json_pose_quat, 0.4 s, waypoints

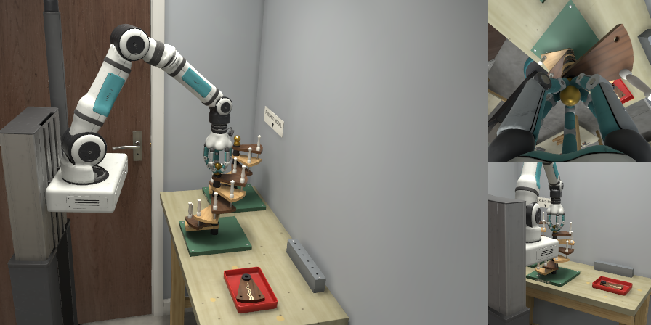R 498 229 284, 1 0 -100, 8 -100 0, 16, tips 0 -15 145, 15 -4 146, 10 14 146, -9 14 146, -15 -4 146. Base. Camera 409 -1472 1017, 10 92 -38, 99 -8 7
{"arm": {"position": [0.498, 0.229, 0.284], "rotation": [0.002, 0.999, 0.039, 0.002], "gripper": 0.016, "thumb": [0.000, -0.015, 0.145], "index": [0.015, -0.004, 0.146], "middle": [0.010, 0.014, 0.146], "ring": [-0.009, 0.014, 0.146], "little": [-0.015, -0.004, 0.146]}, "base": [0.000, 0.000, 0.000]}

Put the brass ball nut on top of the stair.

{"arm": {"position": [0.499, 0.228, 0.285], "rotation": [-0.003, 0.931, -0.366, -0.002], "gripper": 0.025, "thumb": [0.000, 0.015, 0.121], "index": [-0.020, 0.010, 0.115], "middle": [-0.013, -0.019, 0.113], "ring": [0.013, -0.018, 0.113], "little": [0.020, 0.009, 0.116]}, "base": [0.000, -0.001, 0.000]}
